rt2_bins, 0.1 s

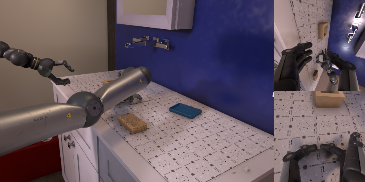R 710 212 903, 20 67 -72, 98 -8 19, 6, tips 0 -14 129, 23 90 139, 0 9 131, -23 89 139. L 514 422 1003, 89 -15 -43, 43 -7 90, 40, tips 0 30 145, 23 -28 146, 0 -28 147, -23 -28 146. Camera 227 -668 1311, 51 79 -34, 85 -53 3

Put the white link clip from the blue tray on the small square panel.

0 128 128 128 128 128 128 255 128 128 128 128 128 128 128 128 128 128 128 128 128 128 128 128 128 128 174 128 128 128 128 128 128 128 128 128 128 128 128
